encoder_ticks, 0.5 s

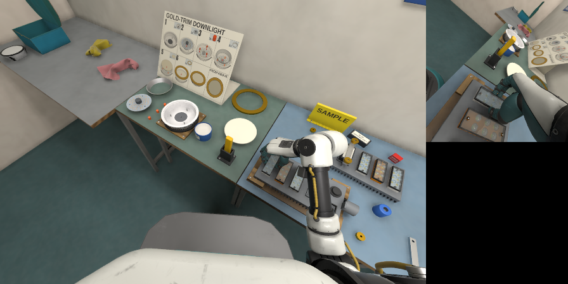R joints 4 16 122 45 -96 -39, 389 -196 54, 0 -2 -100, 53 85 -1, 28, tips 15 23 124, 23 66 125, 6 66 124, -10 43 56, -22 42 51. Torso joints 376. Base. Camera 68 2 646, 56 4 -83, 7 -100 0
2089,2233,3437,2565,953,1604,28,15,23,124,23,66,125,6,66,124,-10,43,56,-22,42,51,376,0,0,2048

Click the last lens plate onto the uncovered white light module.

2094,2233,3426,2566,953,1600,13,19,61,109,21,47,119,5,52,119,-11,43,56,-22,42,52,375,0,0,2048
